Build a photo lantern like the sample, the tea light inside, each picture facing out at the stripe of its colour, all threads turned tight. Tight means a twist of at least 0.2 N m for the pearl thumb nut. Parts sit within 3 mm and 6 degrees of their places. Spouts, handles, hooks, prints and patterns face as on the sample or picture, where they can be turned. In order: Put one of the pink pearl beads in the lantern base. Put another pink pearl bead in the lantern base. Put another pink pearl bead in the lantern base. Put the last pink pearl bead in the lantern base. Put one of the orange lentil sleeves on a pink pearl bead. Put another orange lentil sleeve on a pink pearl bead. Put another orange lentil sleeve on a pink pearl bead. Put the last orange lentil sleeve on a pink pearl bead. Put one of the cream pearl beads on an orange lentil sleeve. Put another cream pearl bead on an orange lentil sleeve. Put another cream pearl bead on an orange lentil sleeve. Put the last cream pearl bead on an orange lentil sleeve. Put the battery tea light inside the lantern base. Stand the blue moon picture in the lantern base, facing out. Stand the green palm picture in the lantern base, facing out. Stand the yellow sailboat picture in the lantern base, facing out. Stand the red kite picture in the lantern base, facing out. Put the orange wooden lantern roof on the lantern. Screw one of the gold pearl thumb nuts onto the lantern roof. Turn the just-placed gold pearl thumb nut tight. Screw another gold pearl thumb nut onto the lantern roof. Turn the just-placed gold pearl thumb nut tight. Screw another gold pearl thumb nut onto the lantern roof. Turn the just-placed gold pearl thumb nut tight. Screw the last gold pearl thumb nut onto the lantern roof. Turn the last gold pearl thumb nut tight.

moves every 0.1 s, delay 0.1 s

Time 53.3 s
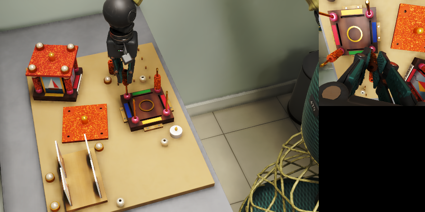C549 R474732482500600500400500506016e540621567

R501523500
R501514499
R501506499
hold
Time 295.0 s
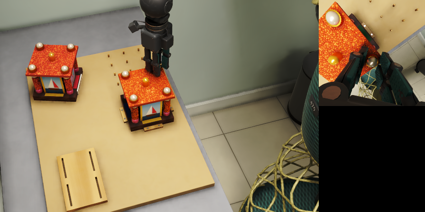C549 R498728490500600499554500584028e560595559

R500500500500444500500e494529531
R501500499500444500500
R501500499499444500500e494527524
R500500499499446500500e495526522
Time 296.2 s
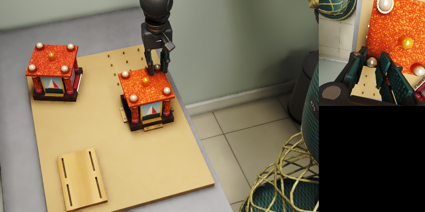C549 R498728490501600499405500469028e554626586

R500500499499446500500
R500500500499448500500
R500500500499449501500e498514507
R500499499500448501500
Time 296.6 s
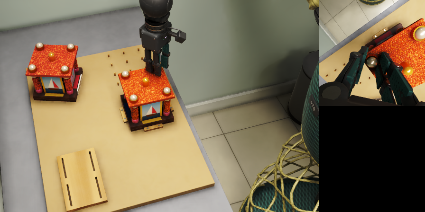C549 R498728490501600499455500411028e553632589

R500500499500449500500e497513505
R500500499500449500500
R500500500499449500500
R500499500499449500500e499511505
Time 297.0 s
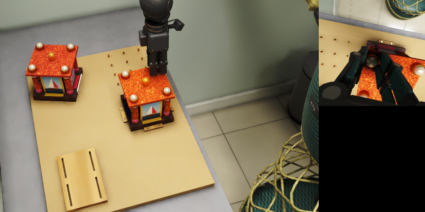C549 R497728490500600499530499405028e552638592

R501500500500449500500
R500501500500459500500
R500500499500479500500
R501499499500494500500e500504502
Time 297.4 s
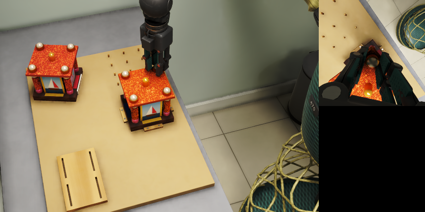C549 R497729490501600499581499442028e552642593

hold
R500500500
R500500500500505500490
R500500499500515500500
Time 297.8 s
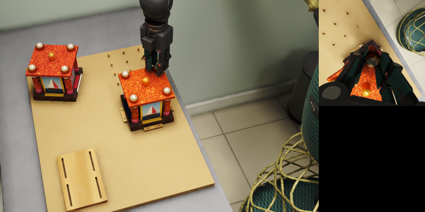C549 R498728490501600499582499443028e551643594

R500500499500528500500
R500500499500541500493e501493498
R500500499501548500500
R500500499501551500500e501490496
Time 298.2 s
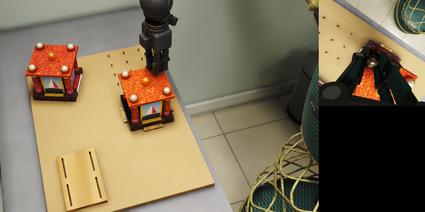C549 R498729490500600499546499411021e552640593

R500500499501551500500
R500500499500551500500
R500500499500551500500e502489495
R500500499501552500500
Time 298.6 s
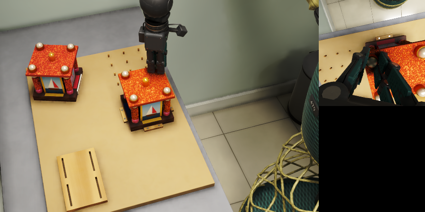C549 R498729490500600499472499404021e553635591

R500500499501552500500e502488495
R500500499501552500500
R500500499501553499500e502485492
R500500499501554499500
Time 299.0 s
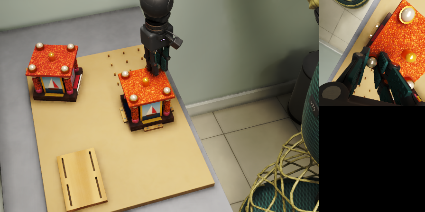C549 R498729490500600499413500451021e554630588

R500499499501554500500e502483490
R500499499501554500500
R500499499500553500500e503482488
R500499499500553500500
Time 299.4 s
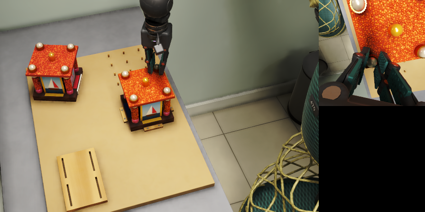C549 R498729490500600499404501529021e555623584

R500499499501554500500e503480485
R500500499501554499500
R500500499501555499500e504476481
R501499499501556500500
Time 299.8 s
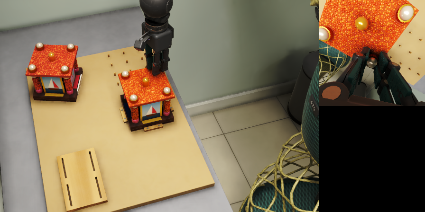C549 R498729490501600499455501589021e556614578

R501499499501557500500e506473476
R501499499501557500500
R500499499501556500500e505472469
R500499499501556500500
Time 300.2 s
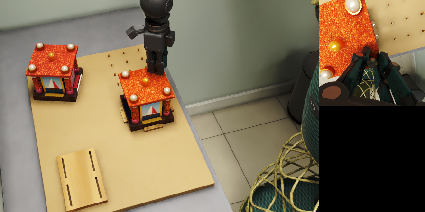C549 R498729490500600499537501593021e559602567

R500500499501556500500e506471462
R500499499501557499500
R500499499501557499500e507473455
R501499499501556500500
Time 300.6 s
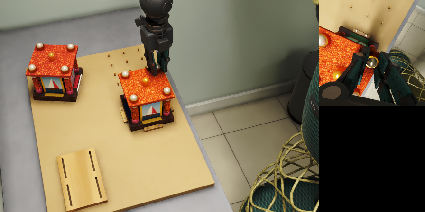C549 R498729490501600499594500533021e562590552

R501499499501556500500e506476450
R500499499501556499500e505479450
R500499499501556499500e505482449
R500499499502549500500e505487455
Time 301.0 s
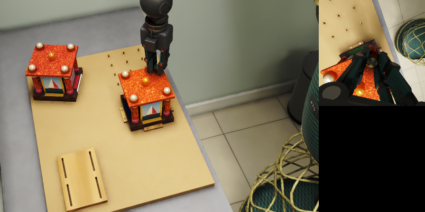C549 R498729490501600498588499452021e564580531

R500499499501529500500
hold
hold
R500499500500488500510e501498495
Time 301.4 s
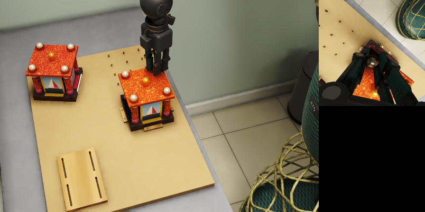C549 R498729490500600499565499424021e566577520

R500499499500474500507e500499498
R501499499500460500500
R501500500500449500500e496511540
R500501502499444500500
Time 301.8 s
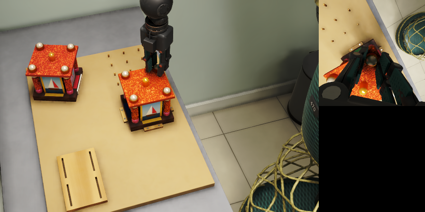C549 R498728489500600500591499460028e566577522

R500501501499444500500e494520551
R500500499500444500500e493523550
R500500499500444500500
R500500500499444500500e493527546
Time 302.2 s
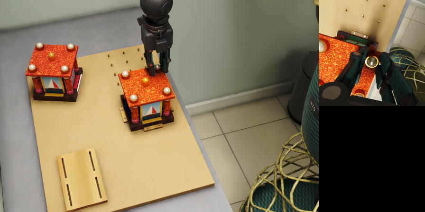C549 R498729489500600500591500541028e563585543

R500500500499444500500e493529545
R500500500499444500500
R500500499499444500500e493530536
R501500499500444500500e493531533
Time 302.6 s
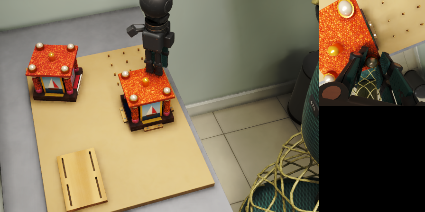C549 R498729490501600499530501596028e560597561

R500500500500444501500
R500500500499444500500e495527525
R501500499499443500500e494528524
R500500499500445500500
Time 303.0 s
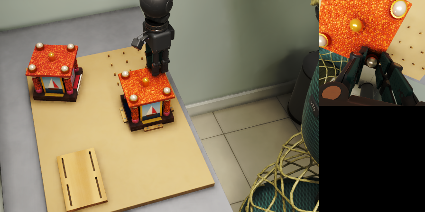C549 R498728490501600499448501586028e557610574

R500501499500446500500e495523517
R500500499499446500500
R501500500499446500500e497521515
R501500500499447501500
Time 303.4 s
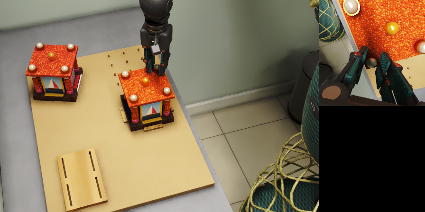C549 R497729490501600499402501521028e555620582

R500500499500447501500e497518511
R500500499500447500500
R500500500500446500500e497517509
R500500500499446500500
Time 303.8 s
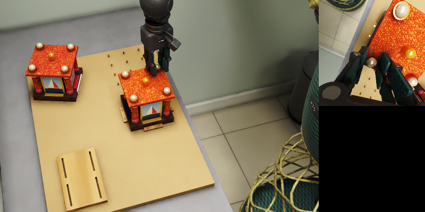C549 R498729490500600500417500444028e554627587

R500500500499447500500e498515508
R500500499500447500500
R500500499500448500500e497514506
R501500499499448500500
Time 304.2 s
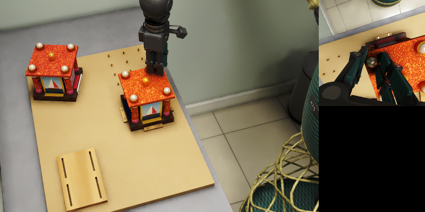C549 R498729490501600500482500402028e553634590

R501500500499448500500
R500500500500449501500e498511505
R500499499500449501500
R500500499500451500500
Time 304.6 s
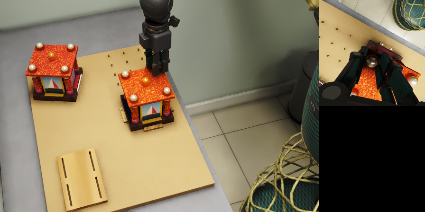C549 R498729490500600500555500417028e552639592

R500500500499468500500e499508502
R500500500500488500500
R500499500500498500500
hold
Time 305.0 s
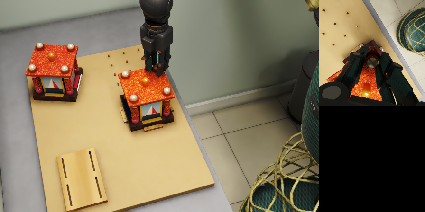C549 R497729490500600500583500444028e552642593

hold
R501500499500512500486
R501500499500525500500
R500500499500538500500e501494498
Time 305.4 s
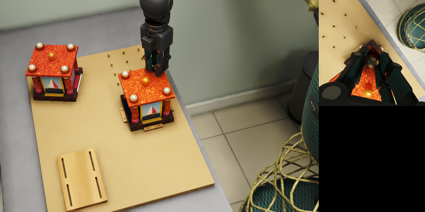C549 R498729490500600499575499434022e552641593

R500500499501548500500
R500500499501552499500e501490496
R500500499500553500500
R500500499500553500490e502489495
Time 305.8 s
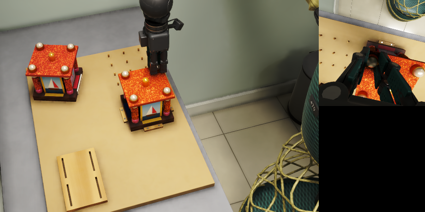C549 R498729490501600499515499401021e552637592

R500500499501553500500
R500500499501553500500e502487494
R500500499501553500500
R500500499500553500500e502486493
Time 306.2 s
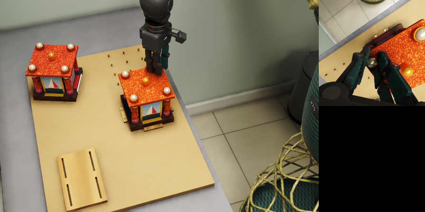C549 R498729490500600499440500420021e553632589

R500500499500553500500
R500500499501553499500e502484491
R500500499501553499500
R500500499501553500500e503483489
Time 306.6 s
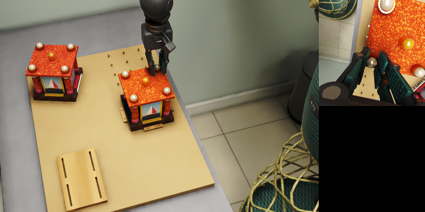C549 R498729490500600499401500487021e554626586

R500500499501553500500
R500500499500554500500e503480486
R500500499500554499500
R500500499501555499500e503478482
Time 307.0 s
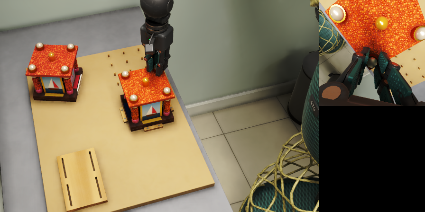C549 R498729490500600499421501562021e556617580

R500500499501556499500
R501500499501556500500e505475477
R501500499501556500500
R501499499501557500500e506471470
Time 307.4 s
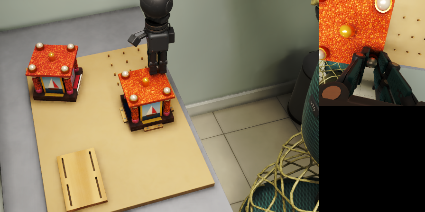C549 R498729490500600499493501600021e558607572

R501499499501558499500
R500499499501559499500e506470462
R500499499501555500500
R500499499501548500500e505475463
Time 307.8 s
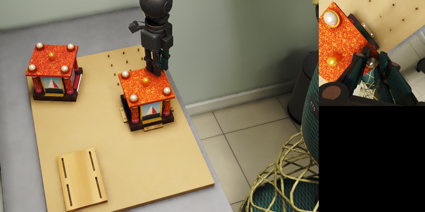C549 R498729490501600499571501570021e560595558

R500499499501543500500
R500499499501541500500e505481465
R500499499501540499500
R500499499501540499500e504484463
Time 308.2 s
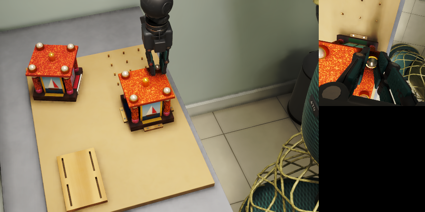C549 R498729490500600499599500513021e563585543

R500499499501541500500e504485462
R501499500501541500500
R501499500501540500500e504488462
R501499500501540499500e504489457
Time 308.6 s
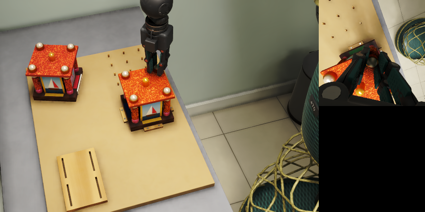C549 R498729490500600498588499453021e565579528

R500499500501533499500e504491454
R500499499501517500500
hold
R500499500500501500500
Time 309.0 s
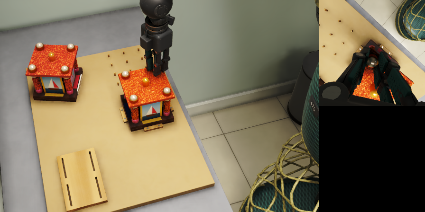C549 R498729489501600499565499424021e566576512

hold
hold
R500499500500508500500e502497480
R500499500500516500500e504495464
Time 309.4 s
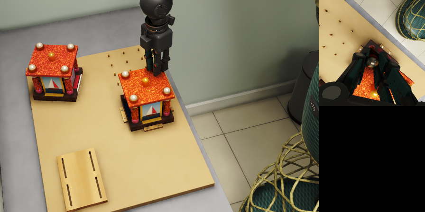C549 R498729490501600499564499423020e566575512

R500499499501513500500
hold
hold
R500500501500507500500e502499487
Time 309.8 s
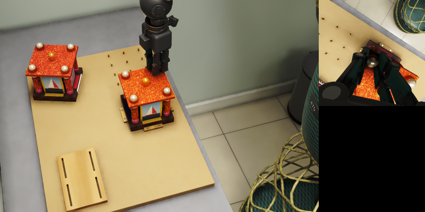C549 R498729489501600499553499415021e567574502

R500499500500513500500e503499475
R500499500501510500500
hold
R500499500500502501500
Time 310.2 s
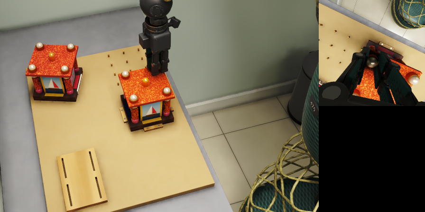C549 R498729489501600499543499410021e568574496

hold
R500499500500501500500
hold
hold
R500499500500510500500e501500479
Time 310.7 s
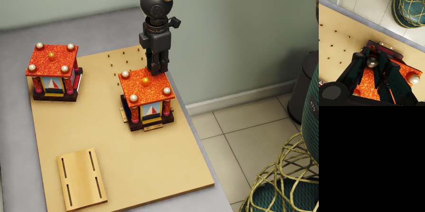C549 R498729489500600499542499409021e568574495

R500499500500519500500e502501463
R500499499501515500500
R500499500
hold
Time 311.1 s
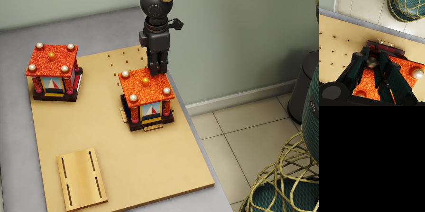C549 R498729489500600499527499404022e568574486

hold
hold
R500499500500501500528
hold
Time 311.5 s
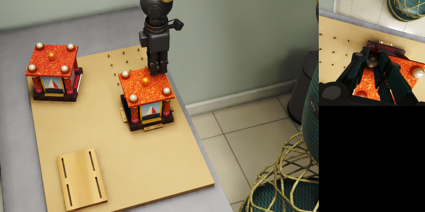C549 R498729489500600499526499403022e568574485

hold
hold
hold
R500492500e507498490
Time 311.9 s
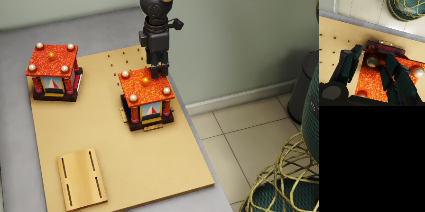C549 R498729490500600499525499403050e569574485

R500479500e518495478
R501462499e530490470
R501449499
R500451500500499500500
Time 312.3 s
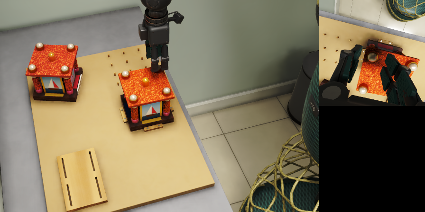C549 R498720490500600499525499403050e576572478

R500465501500499500500
R499481501
R499493499
hold
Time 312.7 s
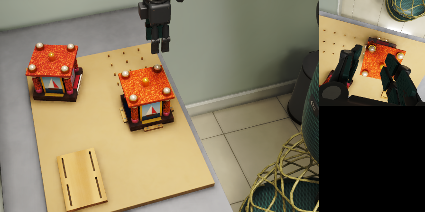C549 R498704490500600499526499403050e588568475

hold
hold
hold
hold
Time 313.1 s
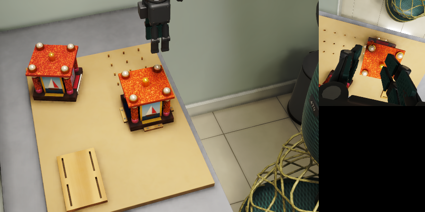C549 R498704490500600499526499403050e588568475

hold
hold
hold
hold
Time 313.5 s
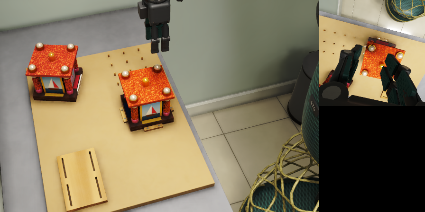C549 R498704490500600499526499403050e588568475

hold
hold
hold
hold
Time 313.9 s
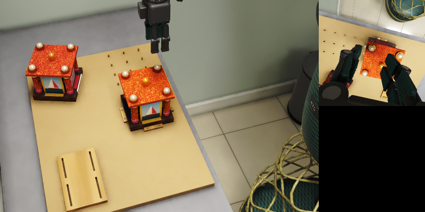C549 R498704489500600499526499403050e588568475

done
